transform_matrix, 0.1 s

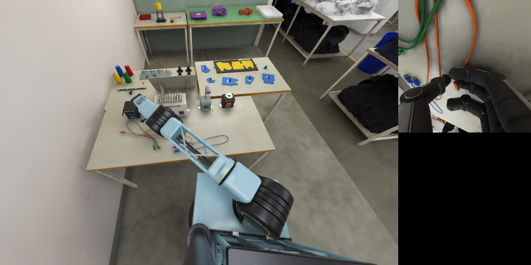R 603 576 11, -19 -44 -88, 92 24 -32, 15, tips 0 -43 176, 30 -18 147, 0 -5 165, -30 -22 139. Base. Camera 9 210 934, 53 5 -85, 9 -100 0
matrix: -0.354 0.917 -0.185 0.603 0.863 0.244 -0.442 0.576 -0.360 -0.317 -0.877 0.011; gripper: 0.015; thumb: 0.000 -0.043 0.176; index: 0.030 -0.018 0.147; middle: 0.000 -0.005 0.165; ring: -0.030 -0.022 0.139
base: 0.000 0.000 0.000

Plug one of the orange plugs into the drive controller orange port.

matrix: -0.371 0.906 -0.204 0.603 0.856 0.248 -0.454 0.576 -0.361 -0.343 -0.867 0.009; gripper: 0.014; index: 0.030 -0.018 0.148; middle: 0.000 -0.006 0.165
